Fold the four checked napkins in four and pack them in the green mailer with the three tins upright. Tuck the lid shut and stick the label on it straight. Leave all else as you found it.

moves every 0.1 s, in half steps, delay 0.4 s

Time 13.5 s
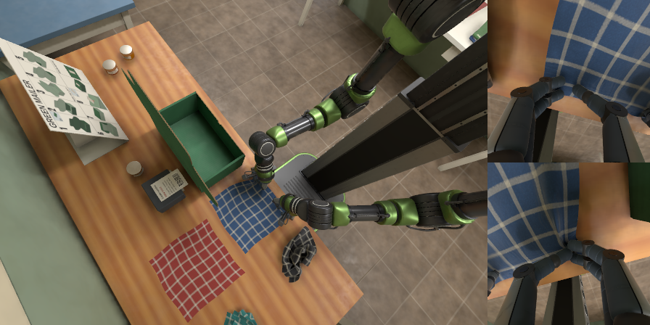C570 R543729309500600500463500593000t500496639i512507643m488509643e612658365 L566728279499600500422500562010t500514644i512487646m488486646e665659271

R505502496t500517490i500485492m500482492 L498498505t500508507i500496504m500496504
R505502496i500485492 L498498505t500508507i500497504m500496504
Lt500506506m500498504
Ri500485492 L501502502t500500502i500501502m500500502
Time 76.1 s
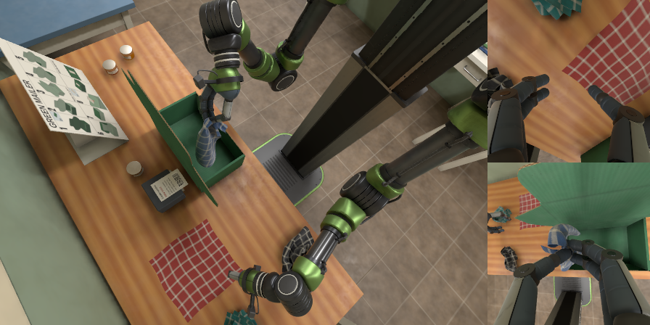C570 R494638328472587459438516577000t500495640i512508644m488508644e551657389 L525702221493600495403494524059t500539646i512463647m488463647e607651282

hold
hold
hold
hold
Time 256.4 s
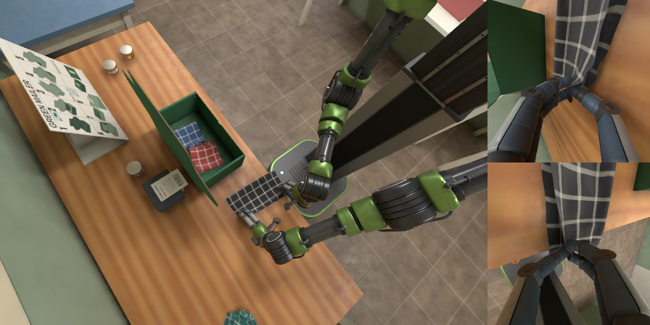C570 R570726299470587540448450570000t500492645i512506646m488506646e605655370 L527724273451557566534582454000t500508645i512494646m488493646e611624271

R503498501 Le504502500
Rt500497500i500504500m500503500 L505494502t500504500i500496500m500497500e507506501
Le507506501
R502498499t500496500i500504500m500504500 L504494500t500504500i500496500m500496500
R504496498 L506496499
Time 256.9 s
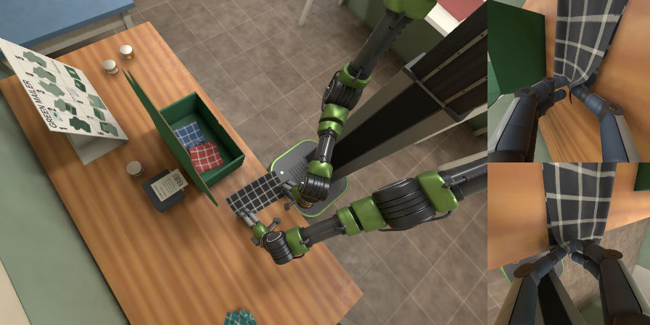C570 R570726298470587540448450570006t500488646i512511647m488511646e605655369 L527724273451557566534582454006t500512645i512489646m488489646e612625271

R505496496t500497500 Lm500497500
R508496494 L509494496t500501500
R511496490i500501500m500501500 L512494492
R516496483 L516492488
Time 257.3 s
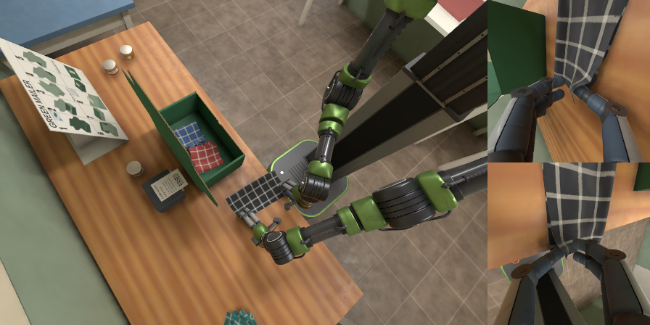C570 R570725298470587540448450570013t500484646i512515647m488514646e605655369 L527724273451557566534582454014t500516645i512485646m488486646e613626271

R520494477 L520490482
R523492474 L526490476
R525490473t500499500i500501500m500501500 L530488470t500501500i500499500m500499500
R523488478500498500500 L533486467500498500500
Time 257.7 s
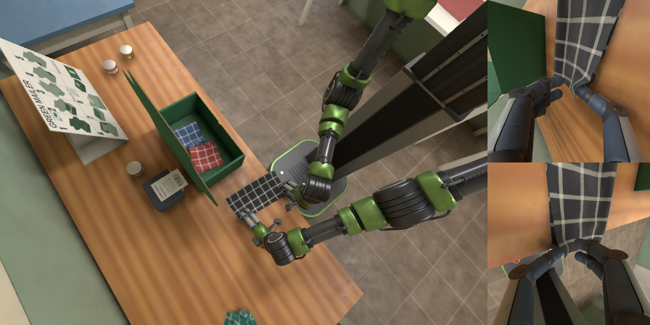C570 R571725297470587540448450570017t500482646i512516647m488516647e605655368 L528723271451558566534582454017t500517646i512484646m488484646e616629272

R521484483501494502500t500498500i500502500m500502500 L537482465t500502500i500497500m500498500
R520476491501486502500 L541478465497496499500
R518470496501478502500t500497500i500503500m500503500 L543470464496494497500t500503500i500497500m500497500
R519466502503470501500t500498500m500502500 L546464463493492494500
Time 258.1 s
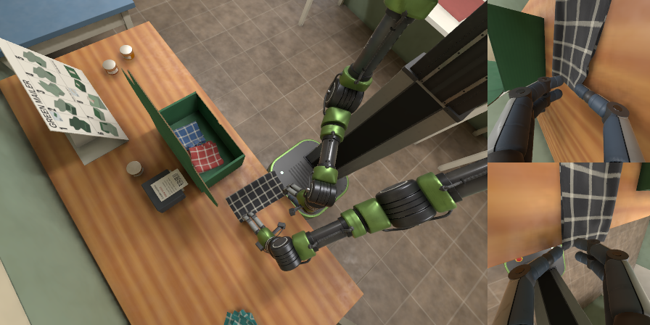C570 R575724293470587540448450570018t500482646i512517647m488517647e605654365 L532722267451558566534582454018t500518646i512484646m488483646e623635272

R519464507504464503500t500497500i500503500m500503500 L548460462492490493500t500503500i500497500m500497500
R518468509504460505500 L550458461492488493500
R517472512504458505500t500497500i500503500m500503500 L550456461492486493500t500503500i500497500m500497500
R512478516503458507500 L550454461492484493500
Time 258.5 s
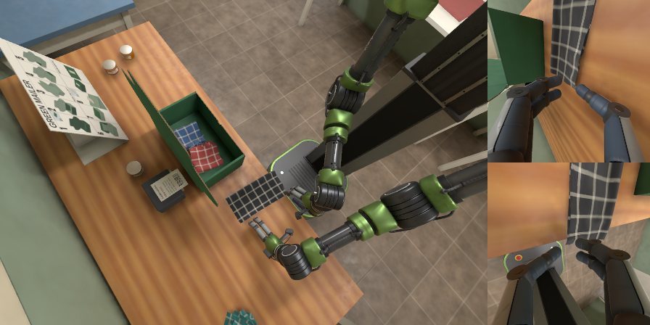C570 R578720291466586538443449565023t500479646i512519647m488519647e606654365 L538718261450559564536581454022t500520646i512481646m488481646e632641273

R510484522504458509500t500497500i500503500m500503500 L551452458491482491500t500503500i500497500m500497500
R507490528505458511500 L551450458491478491500
R504492531506456513500t500497500i500503500m500503500 L551448458491476491500t500503500i500497500m500497500
R501492535506458513500 L548450462493476490500
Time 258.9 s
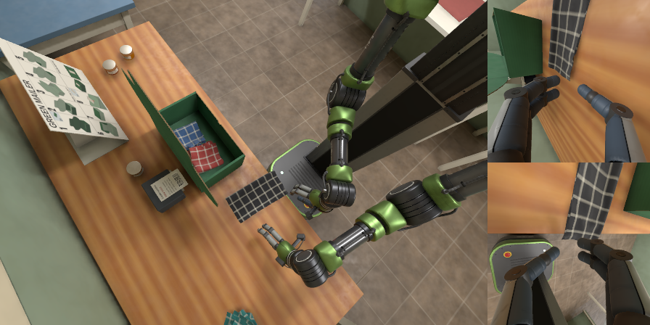C570 R580715292456585531431447549028t500477646i512522647m488522647e608655369 L546712254449564557543577453028t500523646i512478646m488478646e641646275

R498494534505460511500t500497500i500503500m500503500 L545454465493478490500t500503500i500497500m500497500
R497494530502466510500 L536460469494480492500
R497496526503472507500i500502500m500502500 L531468477495484494500i500498500m500498500
R500496518503482505500 L519478484496490495500
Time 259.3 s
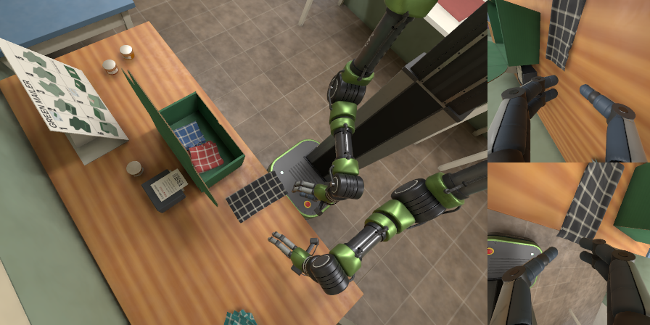C570 R581713296445581521425441529034t500474646i512525647m488525647e610656376 L555704246445570547553572455034t500526646i512475646m488475647e648649277

R500498509
hold
L501498502
hold
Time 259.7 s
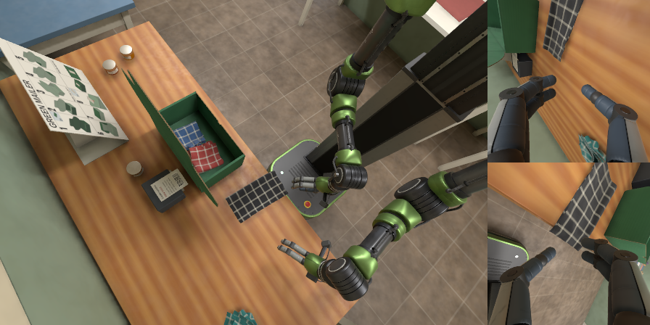C570 R580712300437577511424437513039t500471646i512527647m488527647e611656383 L561697241444574538561568459039t500529646i512473646m488473647e651651278

hold
hold
hold
hold
L500500504
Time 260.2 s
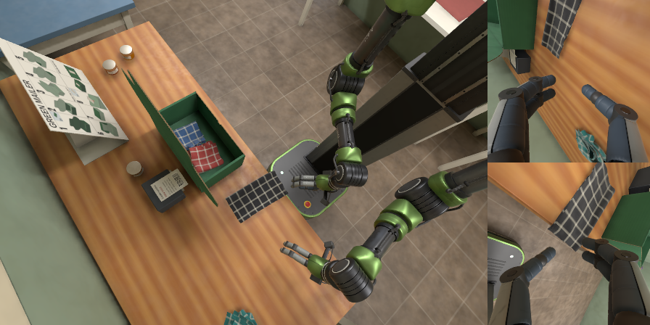C570 R580712301437577510424436511040t500471646i512528647m488528647e611656383 L561697240444574537562567459039t500529646i512472646m488472647e651651278

hold
hold
L501498502
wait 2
R499506507499492507500t500499500i500501500m500501500
R500512513498484514500t500498500i500502500m500502500
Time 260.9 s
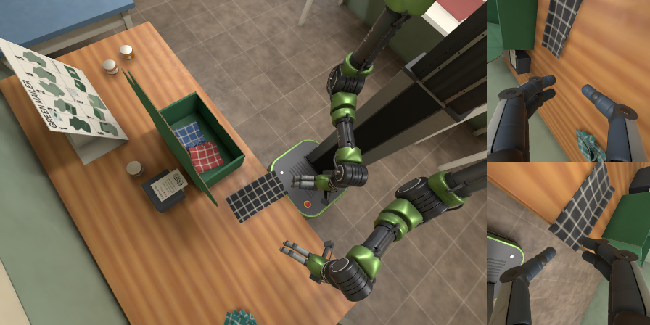C570 R580712301437577510424436511040t500471646i512528647m488528647e611656383 L561697241444574537562567459039t500529646i512472646m488472647e651651278

R499518521499476521500
R499522525498472523500m500502500
R498526528497468526500
R498528529498466528500t500499500i500502500
R498530528498464528500m500501500
R496530529497464530500t500498500m500502500
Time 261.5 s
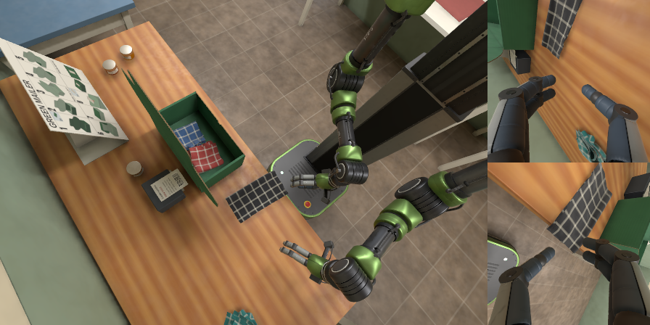C570 R580714302430572503429430505043t500470646i512529647m488529647e611656389 L561697240444574537562567459039t500529646i512472646m488472647e651651278

R495532527496464529500
R492532526496466529500
R491534522493470528500
R492536520491472528500
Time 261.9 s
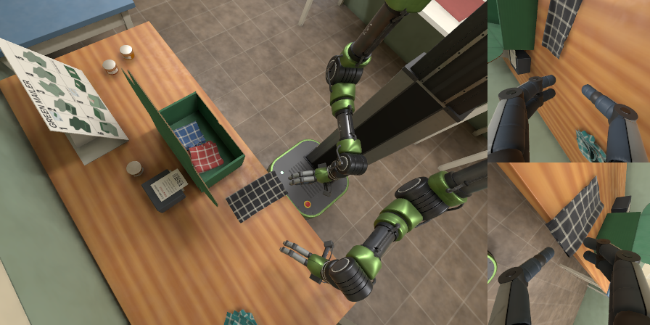C570 R579719306421560488440420493045t500469646i512531647m488530647e611656398 L561697241444574537562567459039t500529646i512472646m488472647e651651278

R492538520489474527500
R492538517487474528500
R490538516488476526500
R491536513489478523500
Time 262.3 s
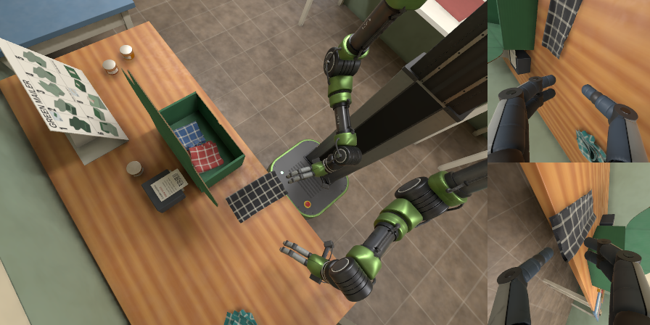C570 R577724310416546471457411486047t500467646i512531647m488532647e609654406 L561697241444574537562567459039t500529646i512472646m488472647e651651278

R492530511492482520500
R493524508493486514500
R490514502
R488506499497496504500
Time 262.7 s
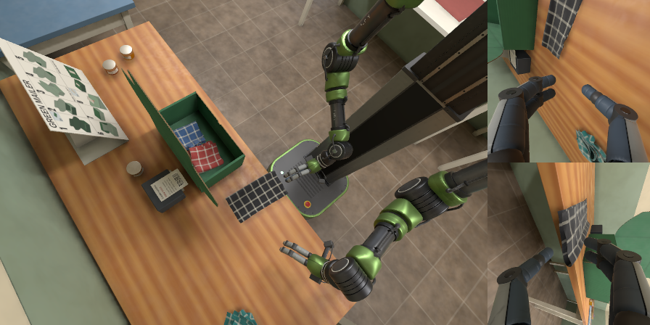C570 R576730312415530456473404487047t500467646i512531647m488532647e608654409 L561697241444574537562567459039t500529646i512472646m488472647e651651278

R484502494
R482500491
R480500490
R481500487
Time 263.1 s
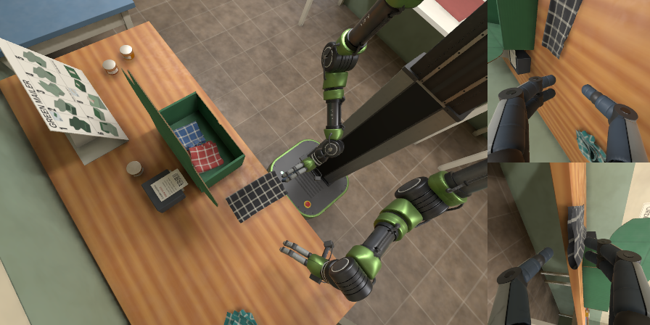C570 R574734313417521449482402489047t500467646i512531647m488532647e608654408 L561697241444574537562567459039t500529646i512472646m488472647e651651278

R481500487
R481500489
R484500490
R488500493
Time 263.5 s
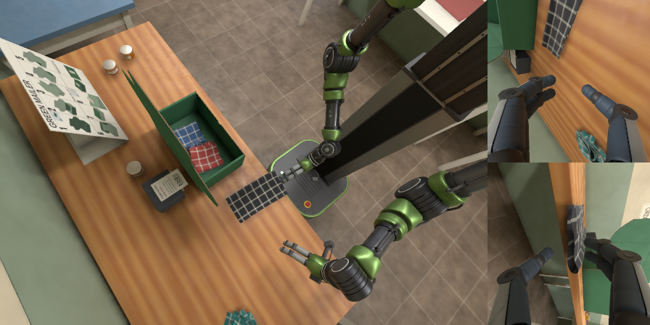C570 R571734311417521449482402489047t500467646i512531647m488532647e610654407 L561697241444574537562567459039t500529646i512472646m488472647e651651278

R493500494
hold
hold
hold
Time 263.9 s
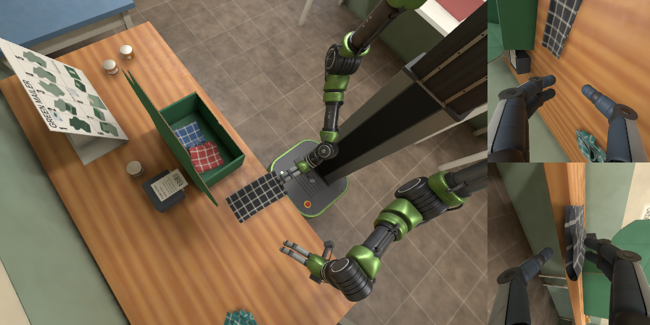C570 R567734309417521449482402489047t500467646i512531647m488532647e611654406 L561697241444574537562567459039t500529646i512472646m488472647e651651278

R501496502t500501500i500499500m500499500
Rt500505499i500496499m500497499
R501494502t500504500i500496500m500496500
Rt500503499i500498499m500498499
R503496501t500505499i500496500m500495500
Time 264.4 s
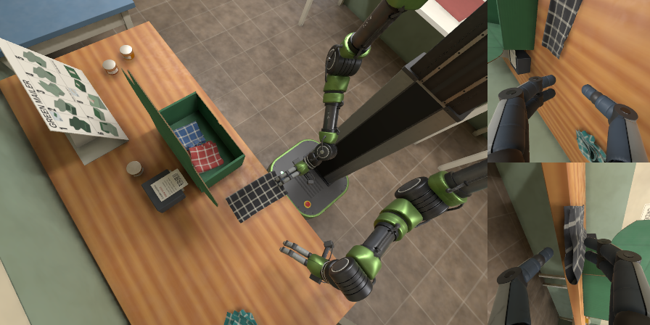C570 R567734309417521449482402489047t500467646i512531647m488532647e611655405 L561697241444574537562567459039t500529646i512472646m488472647e651651278

R503496501t500505500i500495500
R501494502
R501494502t500503500i500496500m500496500
Rt500503500i500497500m500496500
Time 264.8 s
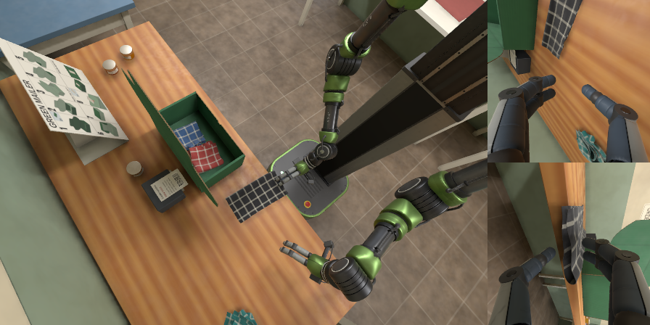C570 R567734309417521449482402489040t500472645i512528646m488529646e611654406 L561697241444574537562567459039t500529646i512472646m488472647e651651278

R501496502m500498500
R503494501i500497500m500498500
Ri500499500
R503494501t500504499i500497499m500496499
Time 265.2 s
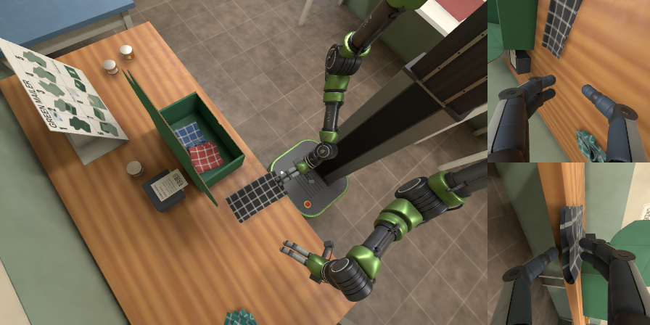C570 R567733309417521449482402489030t500476645i512523646m488524646e611654406 L561697241444574537562567459039t500529646i512472646m488472647e651651278

Rt500504500i500496500m500496500
R501494502
Rt500503501i500497501m500497501
R501494502t500504501i500496501m500496501
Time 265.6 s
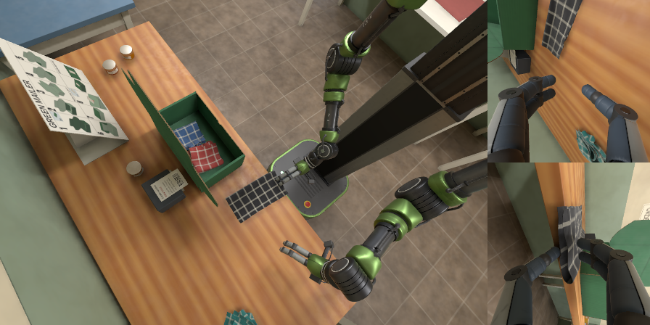C570 R567732309417521449482402489026t500478645i512520646m488522646e611654407 L561697241444574537562567459039t500529646i512472646m488472647e651651278

Rt500504500i500495500m500496500
R503494501t500505500i500494500m500495500
Rt500505500i500494500m500495500
R503494501t500505500i500495500m500495500
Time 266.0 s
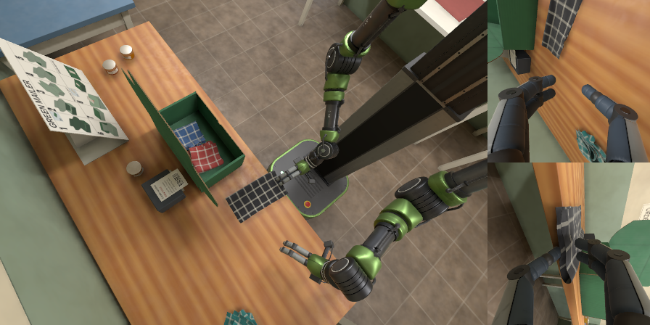C570 R567732309417521449482402489018t500483645i512517647m488518646e611654407 L561697241444574537562567459039t500529646i512472646m488472647e651651278

Rt500505500i500494500m500495500
R500496500t500505500i500494500m500495500
Rt500505500i500494500m500495500
Rt500505500i500494500m500494500
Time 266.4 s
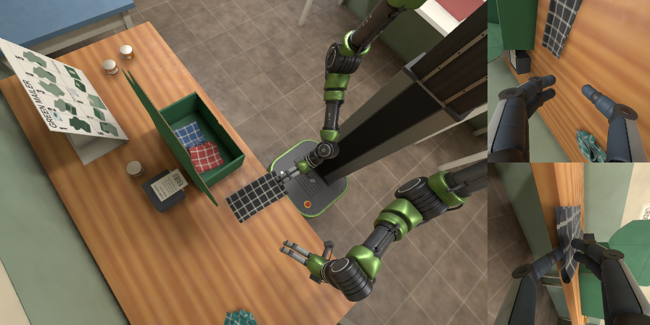C570 R567731309417521449482402489006t500488646i512511647m488512647e611654408 L561697241444574537562567459039t500529646i512472646m488472647e651651278

R500498500t500506499i500494499m500494499
Rt500502499m500493499
Rt500505498m500495498
Rt500509496i500492496m500493497
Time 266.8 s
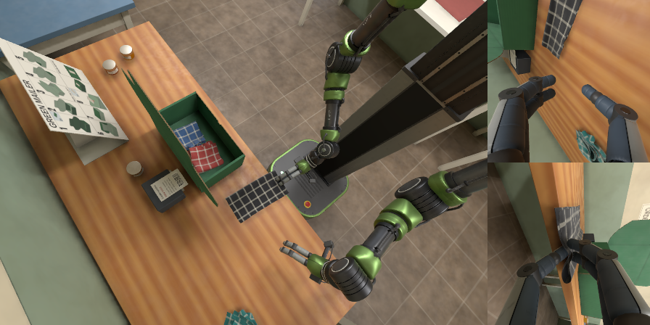C570 R567731309417521449482402489000t500492646i512506648m488508647e611654408 L561697241444574537562567459039t500529646i512472646m488472647e651651278

Rt500512494i500490495m500491495
Rt500513494
Rm500491496
hold
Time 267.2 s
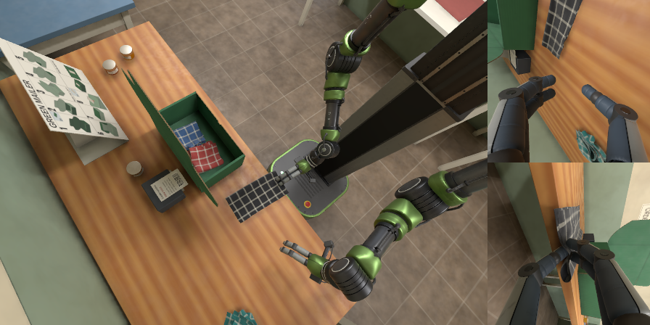C570 R567730309417521449482402489000t500492647i512504648m488507648e611654408 L561697241444574537562567459039t500529646i512472646m488472647e651651278

hold
R499490498502500499500
R499480498
R496470497503500496500
R496462497502500495500
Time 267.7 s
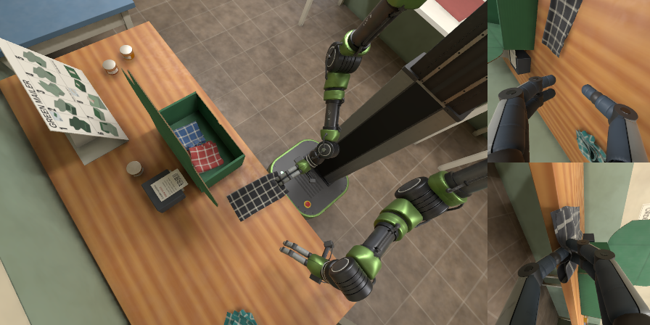C570 R567731309417521449482402489000t500492646i512504648m488506647e611654408 L561697241444574537562567459039t500529646i512472646m488472647e651651278

R494452496504498494500
R491442495504496494500
R487426491505494496500
R483416488504494494500
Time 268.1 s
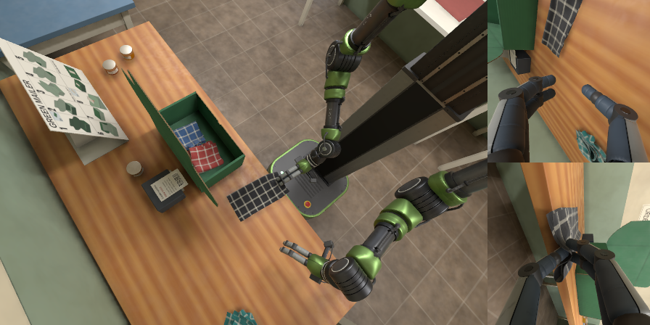C570 R567727308417523449480403488000t500493646i512504648m488506647e612653410 L561697241444574537562567459039t500529646i512472646m488472647e651651278

R479406483504494494500
R474400482504494494500
R472396482506492493500
R471396481506490493500
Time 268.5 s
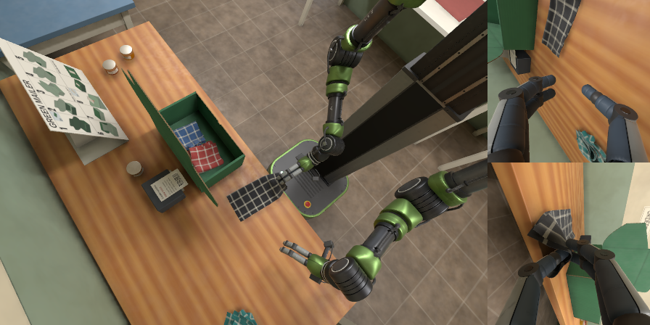C570 R565716307420528447477404485000t500493646i512504648m488506647e614652414 L561697241444574537562567459039t500529646i512472646m488472647e651651278

R471398481506490493500
R467398478506488493500
R463398478506486493500
R458396478507484492500
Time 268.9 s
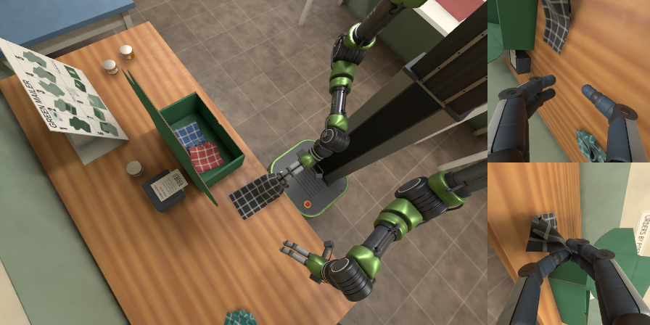C570 R560699304423533445473406481000t500493646i512504648m488506647e618652415 L561697241444574537562567459039t500529646i512472646m488472647e651651278

R455396479507482492500
R454396482509482491500
R456400486509480491500
R457404489507480492500
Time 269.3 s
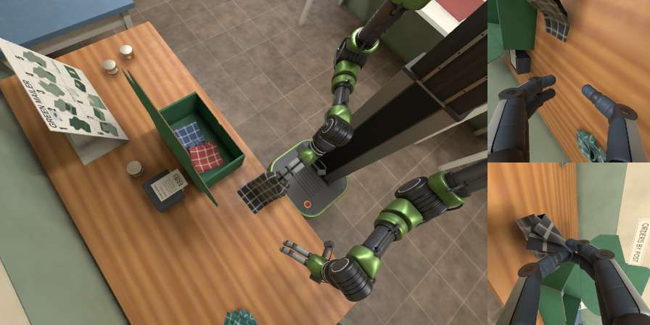C570 R554683300430538440471408475000t500493646i512504648m488506647e620653409 L561697241444574537562567459039t500529646i512472646m488472647e651651278

R458410500505476497500
R456412510501474502500
R451412523498470505500
R446412535497468508500
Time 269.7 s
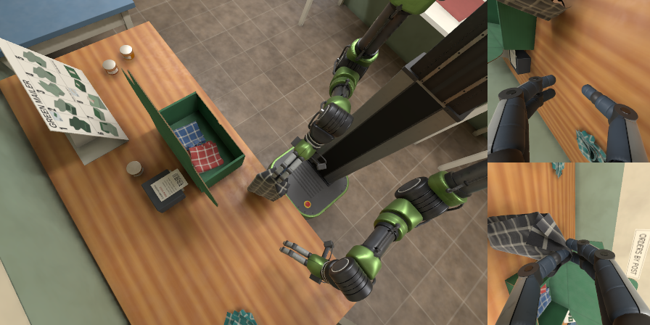C570 R547666297439545435469411467000t500493646i512504648m488506647e617656397 L561697240444574537562567459039t500529646i512472646m488472647e651651278

R440418546495466509500
R436426552496464511500
R433442556496464511500
R432458557496464511500
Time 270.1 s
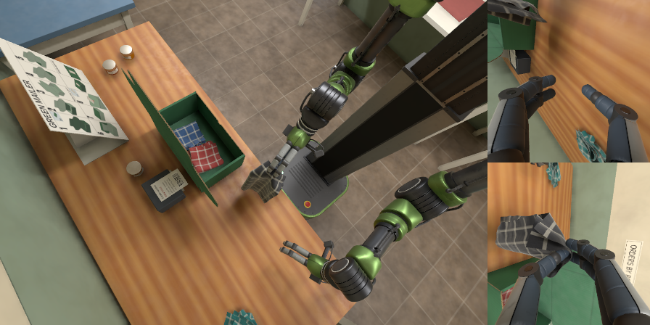C570 R539652299450544426476410462000t500493646i512504648m488506647e613656388 L561697241444574537562567459039t500529646i512472646m488472647e651651278

R431476559499466512500
R429490560502468514500
R426496564503470516500
R422498568504470518500
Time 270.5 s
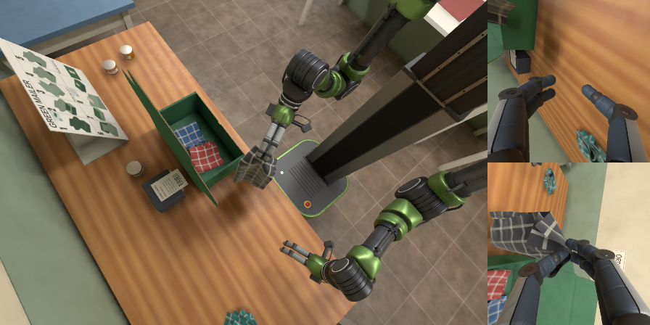C570 R528641308464540416489409461000t500493646i512504648m488506647e605656382 L561697241444574537562567459039t500529646i512472646m488472647e651651278

R417498572504470518500
R416498575504470518500
R416498575504470518500i500490496
R418498574504470518500
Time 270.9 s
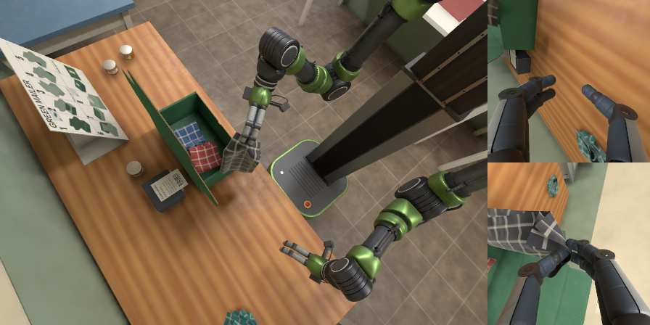C570 R516640318477539411504409459000t500493646i512504648m488506647e595655381 L561697241444574537562567459039t500529646i512472646m488472647e651651278

R420498569504470518500
R426498564506470517500
R433498556506470517500
R441500548508470516500
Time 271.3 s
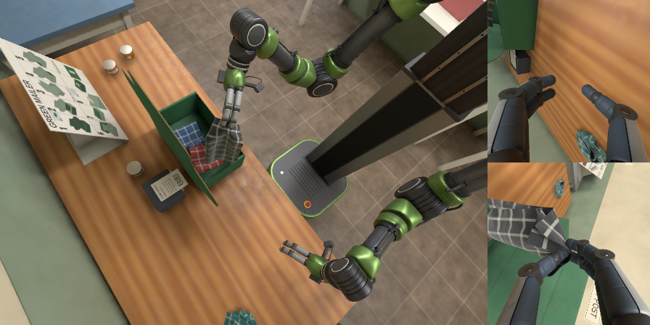C570 R502640330490539408521411460000t500493646i512504648m488505647e582652383 L561697241444574537562567459039t500529646i512472646m488472647e651651278

R449506537514472511500
R455516530522474505500
R458534524529476500500
R461550521534476497500
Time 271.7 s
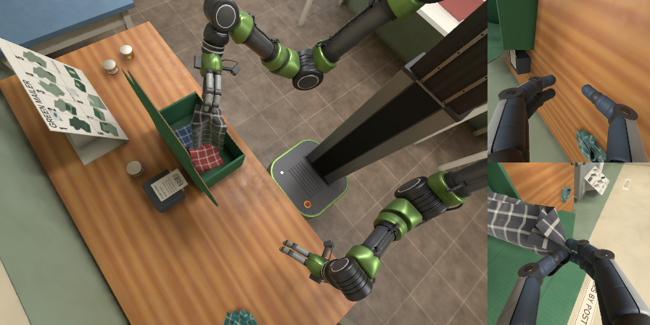C570 R490640340503541409536415463000t500493646i512504648m488505647e569647386 L561697241444574537562567459039t500529646i512472646m488472647e651651278

R462566518536476496500
R465574514537476498500
R469578515534476497500
R475576512530478499500
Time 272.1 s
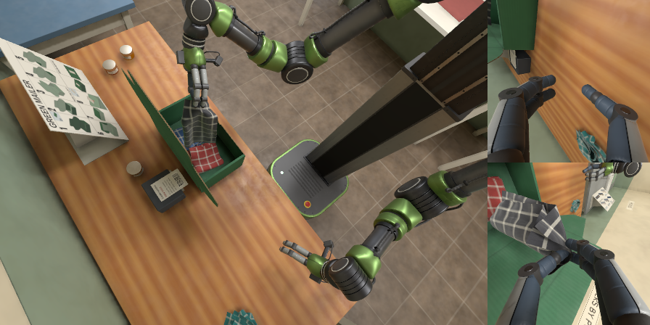C570 R482645345515553417543421457000t500493646i512504648m488505647e559641385 L561697241444574537562567459039t500529646i512472646m488472647e651651278

R478564510526482499500
R484552508520486500500
R491530504513492500500
hold
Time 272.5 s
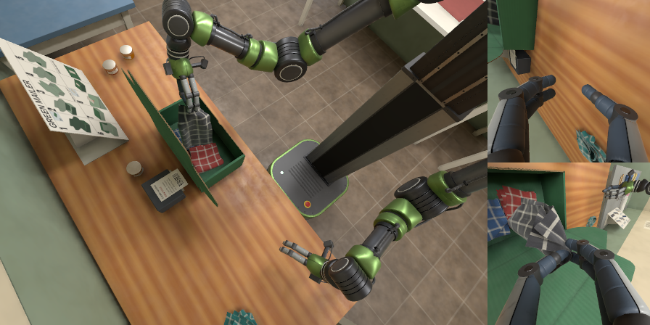C570 R477659348528568432548429449000t500493646i512503648m488505647e552635383 L561697241444574537562567459039t500529646i512472646m488472647e651651278

R500502500
hold
hold
hold
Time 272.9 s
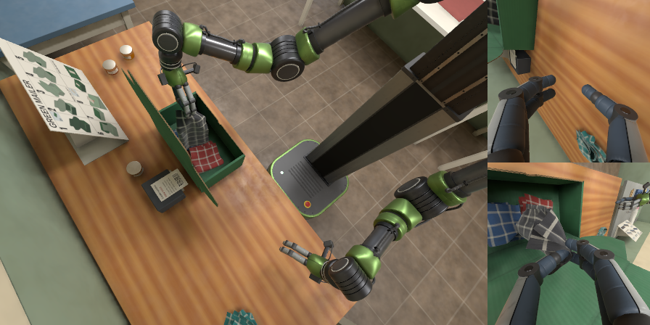C570 R474666349532573440551433446000t500493646i512503648m488505647e549633381 L561697241444574537562567459039t500529646i512472646m488472647e651651278

hold
hold
hold
hold
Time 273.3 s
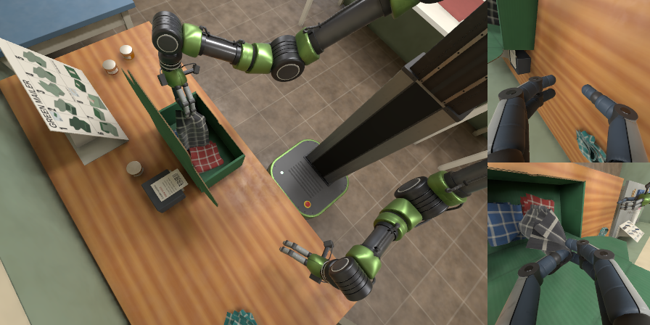C570 R474666349532574440552434446000t500493646i512503648m488505647e549633381 L561697241444574537562567459039t500529646i512472646m488472647e651651278

hold
hold
R504506503503500501500
R504514505504500500500
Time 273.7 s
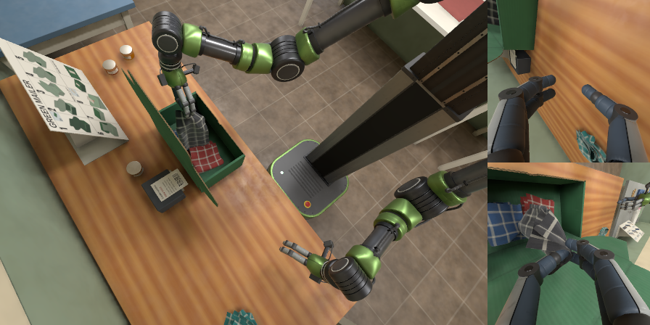C570 R474666349532574440551434446000t500493646i512503648m488505647e549633381 L561697241444574537562567459039t500529646i512472646m488472647e651651278

R506524504506500499500
R505528502508500498500
R507528497508500498500
R511528490511500499500
R516528482509500500500
R518528476509500500500
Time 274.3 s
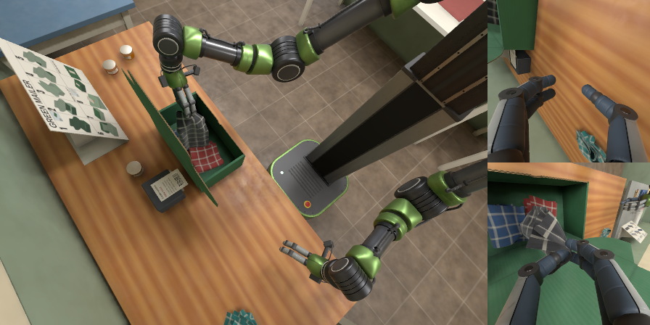C570 R474669350532575442551435444000t500493646i512503648m488505647e550634380 L561697241444574537562567459039t500529646i512472646m488472647e651651278

R520526473511502499500
R520526473511502499500
R521524470513500498500
R521524470513500498500
